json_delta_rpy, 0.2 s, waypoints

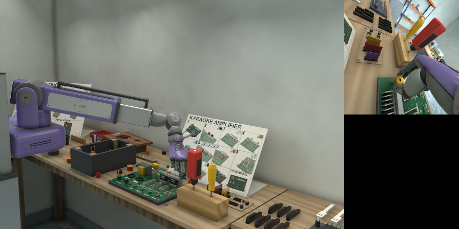R 442 -488 76, 1 0 -100, -56 -83 0, 17, tips 15 30 122, 24 63 123, 7 62 123, -8 28 65, -17 31 57. Base. Camera -685 -1486 646, 71 67 -21, 69 -72 3

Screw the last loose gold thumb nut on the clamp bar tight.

{"arm": {"position": {"x": 0.0, "y": -0.3, "z": -0.3}, "rotation": {"roll": 0.3, "pitch": 0.5, "yaw": -27.5}, "grip": 0.03, "thumb": {"thumb_x": 2.4, "thumb_y": 14.7, "thumb_z": -5.0}, "index": {"index_x": -1.4, "index_y": -7.9, "index_z": -2.0}, "middle": {"middle_x": -0.6, "middle_y": -8.0, "middle_z": -3.5}, "ring": {"ring_x": -0.2, "ring_y": 0.0, "ring_z": -0.8}, "little": {"little_x": 0.5, "little_y": 0.1, "little_z": 0.7}}, "base": {"forward": 0.1, "left": -0.1, "turn_left": 0.0}}
